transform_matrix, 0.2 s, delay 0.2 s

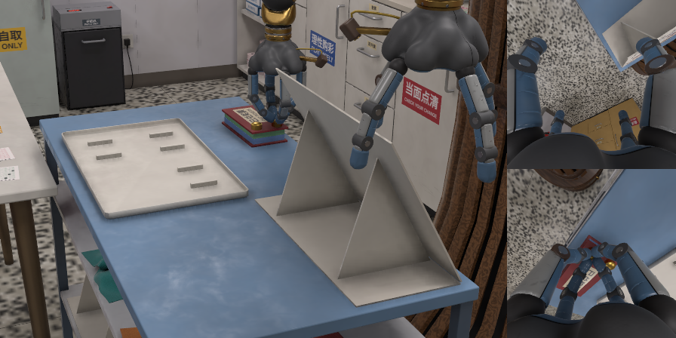R 369 -320 63, 0 0 -100, 97 -25 0, 7, tips 0 -13 176, 15 -3 177, 2 14 176, -14 3 177. L 612 452 298, 0 0 -100, 0 -100 0, 195, tips 0 110 179, 110 0 179, 0 -110 179, -110 0 179. Base. Camera 1330 1234 689, -46 -80 -38, -87 50 1
right matrix: 0.253 0.967 0.004 0.369 0.967 -0.253 0.001 -0.320 0.002 0.003 -1.000 0.063; gripper: 0.007; thumb: 0.000 -0.013 0.176; index: 0.015 -0.003 0.177; middle: 0.002 0.014 0.176; ring: -0.014 0.003 0.177
left matrix: 1.000 0.000 -0.001 0.612 0.000 -1.000 0.001 0.452 -0.001 -0.001 -1.000 0.298; gripper: 0.195; thumb: 0.000 0.110 0.179; index: 0.110 0.000 0.179; middle: 0.000 -0.110 0.179; ring: -0.110 0.000 0.179
base: 0.000 0.000 0.000

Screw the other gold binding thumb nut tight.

right matrix: 0.850 0.527 0.002 0.368 0.527 -0.850 0.006 -0.319 0.005 -0.004 -1.000 0.051; gripper: 0.000; thumb: 0.000 -0.007 0.173; index: 0.003 0.000 0.171; middle: 0.000 0.004 0.171; ring: -0.002 0.000 0.170
